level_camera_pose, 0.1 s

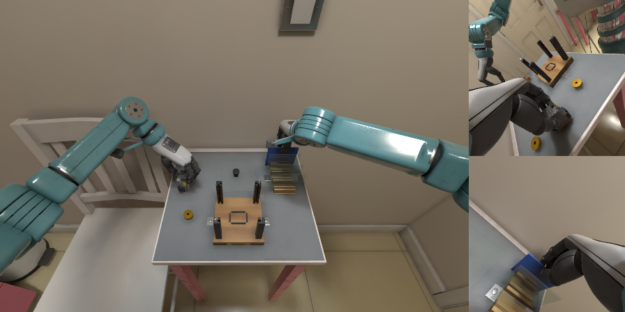R 150 468 452, 0 100 8, 1 -8 100, 0, tips 16 40 124, 24 53 125, 6 53 125. L -151 501 370, 0 100 0, -97 0 25, 20, tips 15 -30 124, 24 -66 125, 6 -65 125. Base. Head 0 48. Camera 556, 0 74 67, 100 0 0
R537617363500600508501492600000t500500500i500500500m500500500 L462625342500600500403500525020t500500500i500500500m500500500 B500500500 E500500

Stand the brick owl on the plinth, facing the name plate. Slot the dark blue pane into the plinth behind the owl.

Rt502519493i498491496m499492496 L462625342500600500403500525005t502482494i499510497m499511496 E501500
